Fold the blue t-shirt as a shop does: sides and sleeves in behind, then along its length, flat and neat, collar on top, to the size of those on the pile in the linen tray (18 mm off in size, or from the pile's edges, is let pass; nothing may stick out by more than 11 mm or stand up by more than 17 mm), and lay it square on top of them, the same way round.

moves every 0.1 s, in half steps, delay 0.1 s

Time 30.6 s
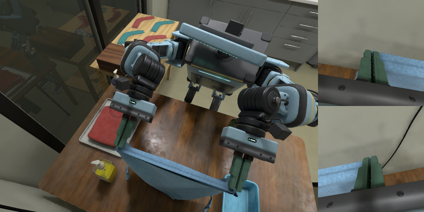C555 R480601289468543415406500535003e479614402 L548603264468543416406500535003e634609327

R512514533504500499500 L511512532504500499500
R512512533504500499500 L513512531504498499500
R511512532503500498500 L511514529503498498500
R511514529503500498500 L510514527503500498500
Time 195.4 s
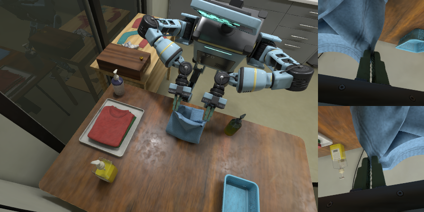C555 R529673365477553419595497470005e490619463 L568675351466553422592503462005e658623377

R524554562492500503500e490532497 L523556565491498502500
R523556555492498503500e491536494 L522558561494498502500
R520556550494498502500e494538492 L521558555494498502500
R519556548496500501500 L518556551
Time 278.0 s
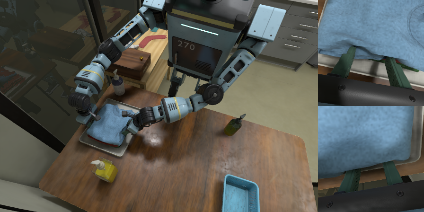C555 R416705359500600500467500405039e441636432 L462705352442581509532512594056e566644370

R490500503 L506500498
R480500507 L512500496
R476500508 L515502494
R476498508500500500503 L517500493
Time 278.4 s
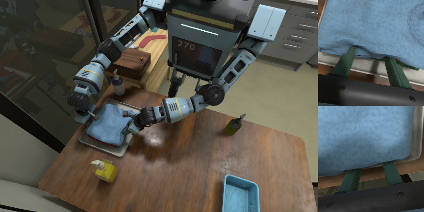C555 R414705360500600500467500405039e441636432 L464705352442581509532512594056e568645369

R478496507 L518500494
R482494506500500500508 L518500494
R489488508 L518500494
R494476509500500500509 L515498494
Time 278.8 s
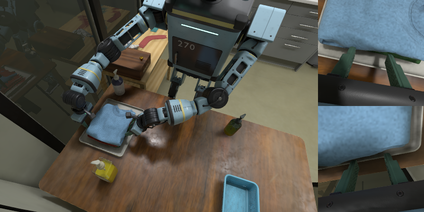C555 R410704362500600500467500405050e440634431 L468705350442581509532512594056e572647366

R497468510 L514496495
R500464510500500500510 L514494495
R504466509 L512488496
R510472507500500500509 L512484496
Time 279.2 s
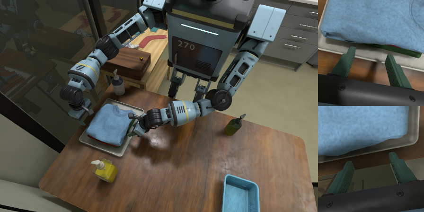C555 R409698364500600500467500405069e437633436 L471704349442581509532512594056e576648364

R515478507 L510480497
R521480505500500500507 L509478498
R522482503 L505478496
R522486503500500500505 L505480496
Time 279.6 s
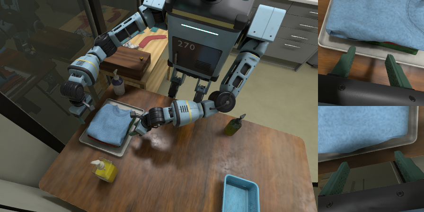C555 R412692365500600500467500405085e434632440 L473700349442581509532512594056e579648361

R521490502e493494508 L504482499
R518492501 L502484499
R510494500 L499490498
L500496500
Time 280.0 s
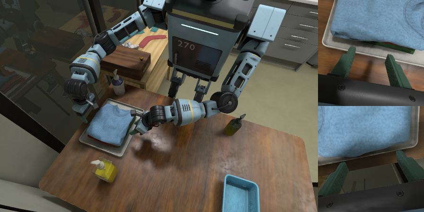C555 R416689365499600500467499406090e433631442 L474696348442581509532512594056e580647360

hold
hold
R503504498500500500493
R505508494500500500483
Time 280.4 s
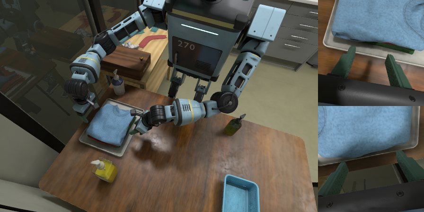C555 R417689365499600500467500405090e433631442 L474695348442581509532512594056e580647360

R508510491
R508512491500500500489
R508514491
R508516491500500500486
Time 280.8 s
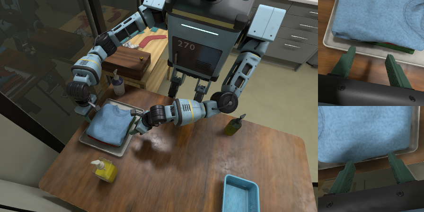C555 R419692364500600500467500405062e434632440 L474695348442581509532512594056e581647360

R507516492
R506518495500500500497
R503520498
R502520499
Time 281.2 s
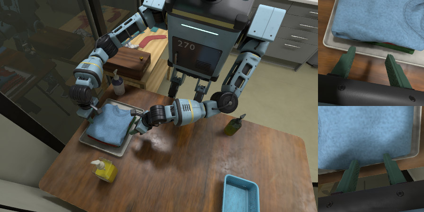C555 R420696362500600500467500405045e436634439 L474695348442581509532512594056e580647360

R502518499
R502518499
R500518500
R500516500
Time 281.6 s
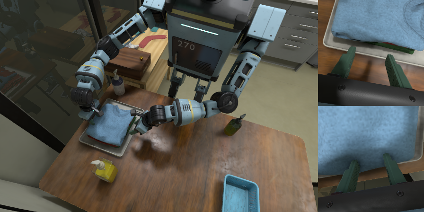C555 R420700362500600500467500405045e437635438 L474695348442581509532512594056e580647360

R500514500
R500512500
R500508500
hold
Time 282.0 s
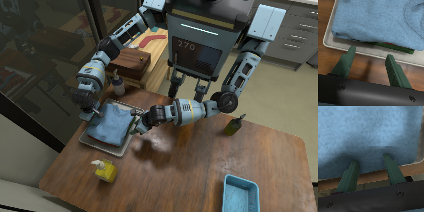C555 R420703362500600500467500405045e438637437 L474695348442581509532512594056e580647360

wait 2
R500504500
R500506500
R500506500
hold
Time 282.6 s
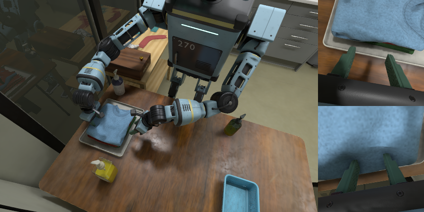C555 R420703362500600500467500405045e438637437 L474695348442581509532512594056e581647360

hold
hold
R500506500
R500508500
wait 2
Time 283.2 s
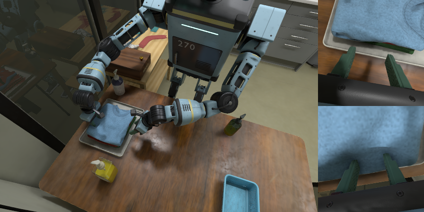C555 R421704362500600500467500405045e438637437 L474695348442581509532512594056e581647360

hold
R498506501
R498508501
hold
hold
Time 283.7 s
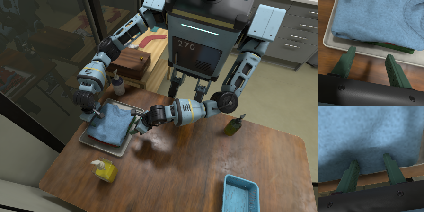C555 R420704362500600500467500405045e438637437 L474695348442581509532512594056e581647360

R500498500
R500488500
R499480498
R499476498
R500474500
